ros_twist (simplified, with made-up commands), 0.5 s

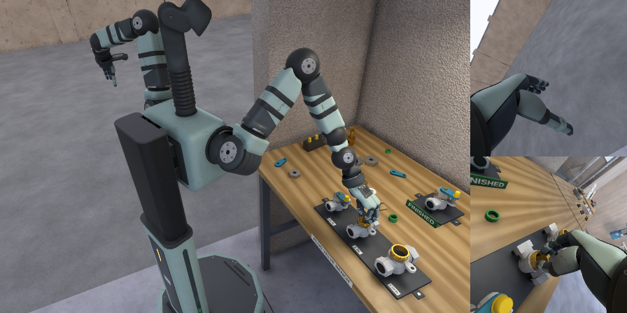R 319 -496 90, 0 0 -100, -8 -100 0, 14, tips 13 27 104, 20 52 105, 5 53 105, -8 34 56. L 74 630 319, 0 3 -100, -31 -95 -2, 81, tips 13 10 103, 18 -89 104, 3 -89 105, -11 -90 102. Base. Camera -384 -748 810, 52 63 -58, 74 -67 -7

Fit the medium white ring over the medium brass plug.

right_twist: {linear: {x: -0.003, y: -0.007, z: -0.001}, angular: {x: 0.00, y: 0.00, z: 0.00}}
right_gripper: {position: 0.014}
right_thumb: {thumb_x: 0.000, thumb_y: 0.000, thumb_z: 0.000}
right_index: {index_x: 0.000, index_y: 0.000, index_z: 0.000}
right_middle: {middle_x: 0.000, middle_y: 0.000, middle_z: 0.000}
right_ring: {ring_x: 0.000, ring_y: 0.000, ring_z: 0.000}
left_twist: {linear: {x: 0.000, y: 0.000, z: 0.000}, angular: {x: 0.00, y: 0.00, z: 0.00}}
left_gripper: {position: 0.081}
left_thumb: {thumb_x: 0.000, thumb_y: 0.000, thumb_z: 0.000}
left_index: {index_x: 0.000, index_y: 0.000, index_z: 0.000}
left_middle: {middle_x: 0.000, middle_y: 0.000, middle_z: 0.000}
left_ring: {ring_x: 0.000, ring_y: 0.000, ring_z: 0.000}
cmd_vel: {linear: {x: 0.000, y: 0.000}, angular: {z: 0.000}}
